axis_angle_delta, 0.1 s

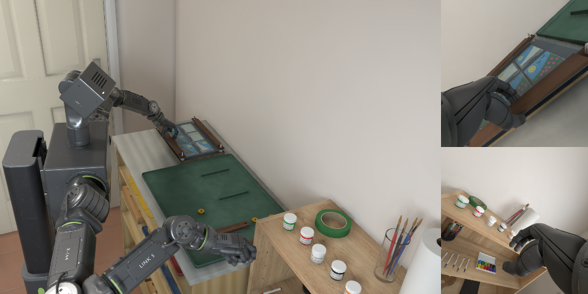R 462 -388 1159, 42 -4 -91, 91 -8 42, 29, tips 13 19 105, 20 60 105, 5 60 105, -8 34 55, -18 32 50. L 380 704 882, 0 -1 -100, -95 -30 0, 28, tips 12 -20 104, 21 -60 106, 6 -60 105, -8 -36 48, -17 -33 44. Base. Camera 204 -1181 2000, 19 83 -52, 98 -19 6

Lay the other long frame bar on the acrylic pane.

right position: 0.0 0.0 0.0; gripper: 2.9; thumb: 0.0 0.0 0.0; index: 0.0 0.0 0.0; middle: 0.0 0.0 0.0; ring: 0.0 0.1 -0.1; little: 0.0 0.0 -0.1
left position: 0.0 -0.1 0.4; gripper: 2.8; thumb: 0.0 0.0 0.0; index: 0.0 0.0 0.0; middle: 0.0 0.0 0.0; ring: 0.0 0.0 0.0; little: 0.0 -0.1 0.0
base: 0.0 0.0 0.0
